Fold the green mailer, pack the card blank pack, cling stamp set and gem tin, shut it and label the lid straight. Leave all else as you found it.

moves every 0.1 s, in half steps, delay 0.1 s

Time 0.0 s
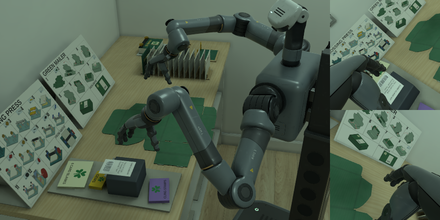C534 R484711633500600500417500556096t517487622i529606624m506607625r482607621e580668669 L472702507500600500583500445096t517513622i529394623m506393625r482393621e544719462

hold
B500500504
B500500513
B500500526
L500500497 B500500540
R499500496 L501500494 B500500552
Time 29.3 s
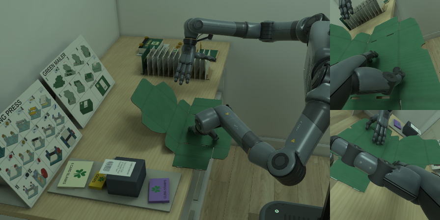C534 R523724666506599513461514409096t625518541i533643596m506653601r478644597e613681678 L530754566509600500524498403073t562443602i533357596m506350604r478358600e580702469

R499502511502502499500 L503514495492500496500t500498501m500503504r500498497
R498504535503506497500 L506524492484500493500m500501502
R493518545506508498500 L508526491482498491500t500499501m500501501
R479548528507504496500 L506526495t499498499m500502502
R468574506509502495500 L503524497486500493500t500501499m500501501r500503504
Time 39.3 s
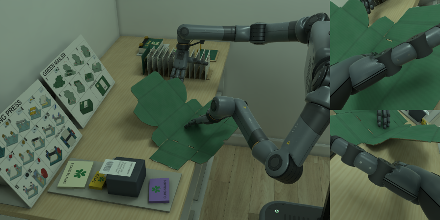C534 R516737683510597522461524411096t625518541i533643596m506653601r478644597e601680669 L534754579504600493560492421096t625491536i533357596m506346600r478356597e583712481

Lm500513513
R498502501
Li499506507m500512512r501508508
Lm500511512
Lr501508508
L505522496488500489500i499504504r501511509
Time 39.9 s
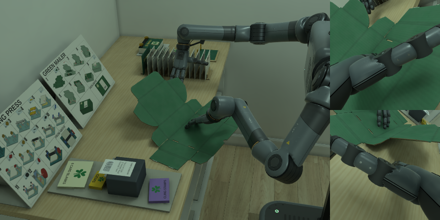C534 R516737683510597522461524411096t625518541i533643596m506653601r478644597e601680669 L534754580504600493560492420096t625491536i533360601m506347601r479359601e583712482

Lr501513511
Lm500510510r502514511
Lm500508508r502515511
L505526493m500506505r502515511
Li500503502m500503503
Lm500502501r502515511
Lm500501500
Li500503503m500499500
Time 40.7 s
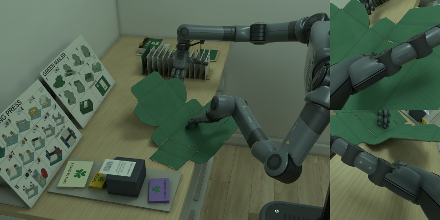C534 R516737683510597522461524411096t625518541i533643596m506653601r478644597e601680669 L534754580503600493560492420096t625491536i533363602m506348602r479363605e582712482

Lr502515511
L505526493488500489500
L505526493485500494500m500501501
L506526495483498496500m500497496
Lm500495493
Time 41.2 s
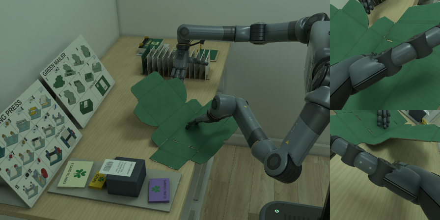C534 R516737683510597522461524411096t625518541i533643596m506653601r478644597e601680669 L534754580500600491560492420096t625491536i533362602m506347602r479364605e582712482

L507526496488494489500r501513509
L510526499488490489500m500495492
L513526503488486489500m500499498r501512509
L514526504490484488500m500501501
L514526507490482488500r501512508
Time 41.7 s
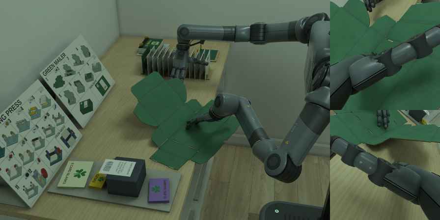C534 R516737683510597522461524411096t625518541i533643596m506653601r478644597e601680669 L535754581500599490566492425096t625491536i533362602m506344598r479364605e583714484

L515526511490480488500r501511508
L516526513490478488500m500496494
L514526514490478488500i500502502m500495493
L513526515490480488500m500496495
L512526514490482488500m500499498
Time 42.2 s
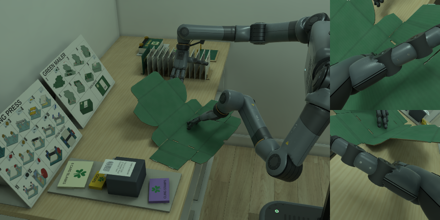C534 R516737683510597522461524411096t625518541i533643596m506653601r478644597e601680669 L538754585502600491579493440096t625491536i532364604m506343597r479365606e586718490

L512526514488482486500m500501501r501509507
L510526512488486486500m500504504
R495504504500500500500 L508528509490490488500m500503504r501508506
L506528508491494486500
hold
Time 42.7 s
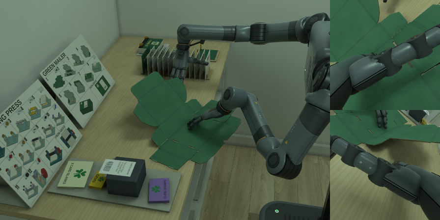C534 R516737683510597522461524411096t625518541i533643596m506653601r478644597e601680669 L540754587503600492586493449096t625491536i532364604m506346601r479365606e587720494

L503526503490500485500r501507505
hold
Lm500501501
Lm500500499
Lt500505497i501495493r499492493
Lt500497502i501495494m500500499r499487486
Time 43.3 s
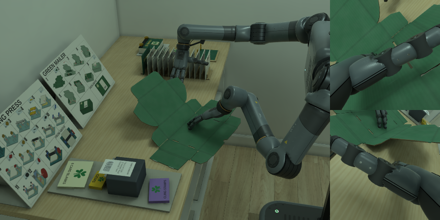C534 R516737683510597522461524411096t625518541i533643596m506653601r478644597e601680669 L540754587504600492586493450096t625491536i533364603m506347601r479364605e587720495

Lt500490505i501495493m500501501r499488486
Li501494492m500505507r499492488
R497502500 L502516499i501496495r500499499
Li500498499m500506509r500504505
Li500503504m500509512r501506508
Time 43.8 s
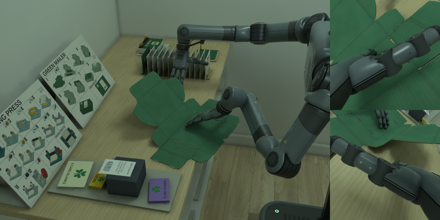C534 R516737683510597522461524411096t625518541i533643596m506653601r478644597e601680669 L540755588505599490586490450096t625482541i534353590m506342594r477350590e586720495

Li499504506m500513515
hold
Li499505506m500512514
Li499506506m500514515
Li499505505
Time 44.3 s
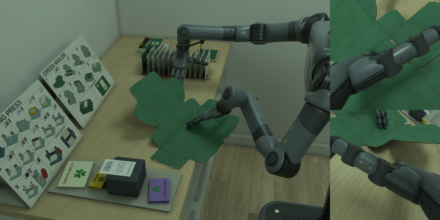C534 R516737683510597522461524411096t625518541i533643596m506653601r478644597e601680669 L540755588505599490586491450096t625482541i533357596m506344598r478356597e586720495

Li499505504
R514502498500504500500 L505514496494500490500i499504504m500514514
R548502491500510500500 L505504496495500494500m500514514
R579502489500516500500e605524563 L502492493497502497500i500502502m500514514
R597500485500520500500 L492482468496518493500i500499499m500514513
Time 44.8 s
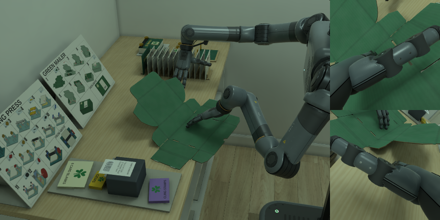C534 R522738682511597522457525413096t625518541i533643596m506653601r478644597e607683673 L540754588503599490586492450096t625482541i533361600m506348603r478356597e586720495

R604498478498524501500 L477476441494538487500i500497497m500509508e473462439
R601500462500526500500 L464472426494550484500i500497497m500501500
R594500447499526498500 L457470427494552484500m500489489
R590500436499528498500 L455468433494552487500i500499499
R586500431497528500500 L453472438495550488500m500493493
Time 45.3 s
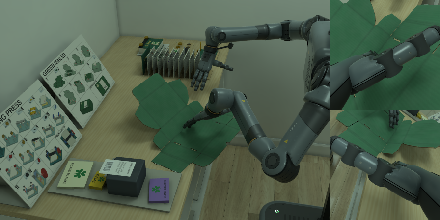C534 R551737670516597519436525427096t625518541i533643596m506653601r478644597e645683687 L530746570508598483556481419096t625482541i533358597m506348602r478356597e578707479

R577502427497526500500 L449482439495550491500m500499499
R564504423499526498500 L446492441496552495500
R528512412499522498500 L441498445497552497500
R490522404499516498500 L439502449496552498500
R470532411 L440510456497548500500
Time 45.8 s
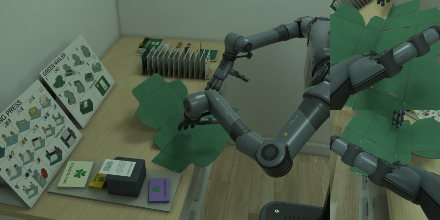C534 R563739650519597515423524441096t625518541i533643596m506653601r478644597e657681687 L517743556504597477517477404096t625482541i533358596m506347601r478356597e572697474

R467540429500504500500 L446518464497542500500
R482536460 L467522476499526498500
R498526488 L490522488
R507522502 L502522493
R507522505 L502522493
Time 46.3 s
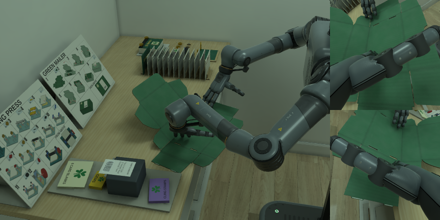C534 R558748638520597514421524444096t625518541i533643596m506653601r478645596e648693682 L508748549499597475492475403096t625482541i533358596m506347601r478356597e567694477

R505524506 L501522494
R507526505m500499501r500498503 L501524494
R505522503m500497503r500496505 L499522496m500504505
Rm500495505r501494507 Lm500508509
Rm500492509r501492509 Lm500512513
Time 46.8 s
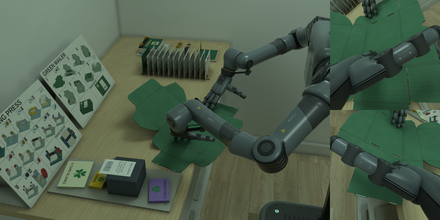C534 R559751639516598513420520443096t625518541i533643596m506655598r478646595e651693682 L508751548498598478492478403096t625482541i533358596m506343597r478356597e569695476

Rm500489511r501491510 Lm500514515
R504514505m500489512r501490510 Lm500514514
Rm500491510r501492508 L500514497m500514514
Rm500493508r501495504
Rm500493509r500498501
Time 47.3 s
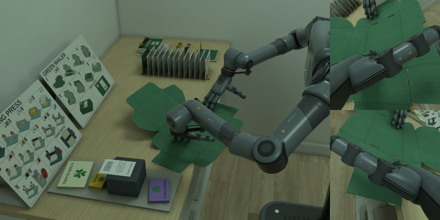C534 R558750638514598513420519443096t625518541i533643596m506653601r478642600e651693682 L508751549498598480492480402096t625482541i533358596m506346600r478356597e569695476

R507516502r500500499 L502514493m500512512
R508516488r500502498 L512514477489496499500
R509514480504498489500m500493508r500504497 L520514465489494499500m500511512
R501514492504494489500m500497504r500502498 L525514471490490498500m500510511
R491514511505490488500m500499500r500501499 L525514487490488498500
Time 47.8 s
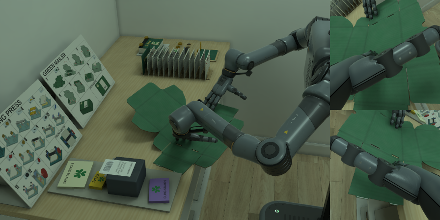C534 R559751637515598513420519443096t625518541i533643596m506655600r478645596e651694681 L511751545498598479497479402096t625482541i533358596m506345598r478356597e572695471

R481514521504488489500m500503496r500499501 L530512498490484498500m500514514
R473514530504488489500m500503495r500498502 L534512506492482496500m500514514
R465512537505488491500m500499500r500496504 L537514510492482496500m500514513
R465510539505488491500m500500499r501493508 L539516512491482495500m500513513
R470510538505492491500m500502496r501491510 L541516515491482495500m500512511
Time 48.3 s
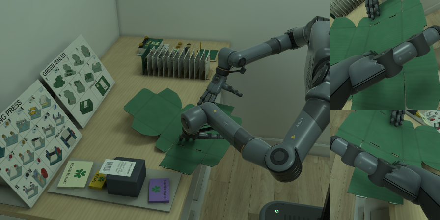C534 R552751643514598515428520433096t625518541i533643596m506657596r478646595e645692682 L519750547502598480515480403096t625482541i533358596m506349603r478356597e578697467

R471512537505494491500m500504493r501491510 L538516515491482495500m500510510
R474512535504496492500m500505492r501490511 L534516516491486495500m500508508
R478512529504496492500m500505492r501490511 L529516513489490493500m500506506
R485510523m500503494r501490511 L520516509489492493500m500505505
R491510518m500496506r501491509 L515516506491496495500m500505505
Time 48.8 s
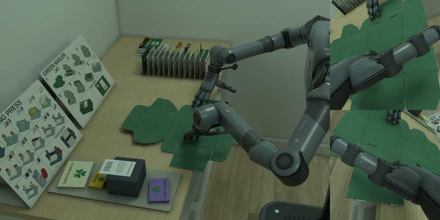C534 R546751649513598516434521428096t625518541i533643596m506662588r478643598e639692682 L526750550505598480528480406096t625482541i533358596m506347602r478356597e581699466

R495510512505504493500m500492512r500496504 Lm500505505
Rm500492512r500501499
Ri500499501m500492511r500502496 L504512499m500507508
Rm500489513r499505493 Lm500508509
R499512506r499505493 L502514499m500508510
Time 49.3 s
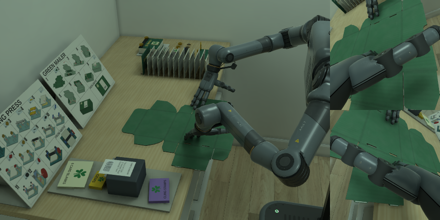C534 R545751650513598516434521428096t625518541i533643596m506658595r478644597e639692682 L527751551505598480529479407096t625482541i533358596m506346600r478356597e582700466

R499514506504510492500m500489513 L494514499492508494500m500509511
R498516510504514492500m500487515r499505493 L487514503491514495500m500511511
R485516520m500487515r500499500 L485514510491508495500m500505505
R475516529506502492500i500501499r500497503 L487516516489500493500m500501500
R475516529i500502498m500487515r501495506 L489516515489496493500
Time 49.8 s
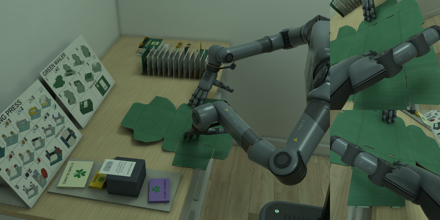C534 R543751652513598515431520430096t625518541i533642597m506657597r478647593e637692681 L524751553504598480524479405096t625482541i533358596m506346600r478356597e579700469

R482516523506502492500i500501499 L492514512491496495500m500503503
R492516515m500488513 Lm500506507
Ri500499501m500491510 Lm500509510
R499516508507504489500m500493508 Lm500509511
Rm500492509 Lm500508510
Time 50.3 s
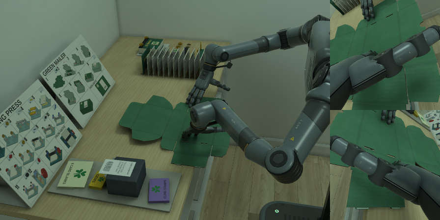C534 R541751653512598515432519429096t625518541i533643596m506656597r478645596e636692681 L523751554505598479525479406096t625482541i533358596m506345599r478356597e578700470

R499516508m500490511r500499501 L499512498m500508510
Rm500489513r500499502 L500504497495500497500m500510511
Rm500487515r500498503 L501492502496502498500m500509510
Rm500486515r500498504 L495482519490514498500m500503504
Rm500490512 L490474537486524496500m500498497
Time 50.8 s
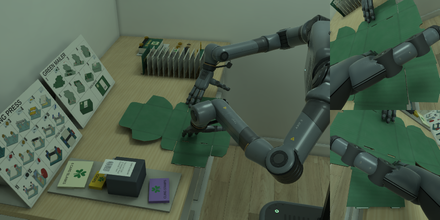C534 R540751653512598515432519429096t625518541i533643597m506656599r478644598e636692681 L523748555504597478521478405096t625482541i533358596m506351607r478356597e576699471

Rm500492509 L486470548483528496500m500495493
Rm500494507r499505493 L485470551483530496500m500497495
Rm500499501r499505493 L487482553487530497500m500499498
Rm500504494 L487496553489530499500
Rm500505493r499505493 L487504553490530501500m500500501
